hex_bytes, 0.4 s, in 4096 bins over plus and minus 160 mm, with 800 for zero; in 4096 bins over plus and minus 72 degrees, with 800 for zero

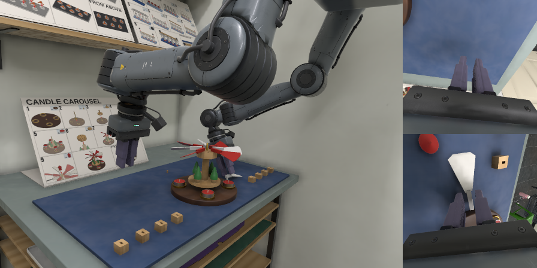R 120 315 922, 35 89 -29, 77 -45 -46, 22. L -184 214 653, -14 98 11, -63 0 -77, 15. Base. Camera 1203, 1 19 98, 100 -7 0

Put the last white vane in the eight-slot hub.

7FE7FC8197FB800800FFF800800800800800800D7E800800800
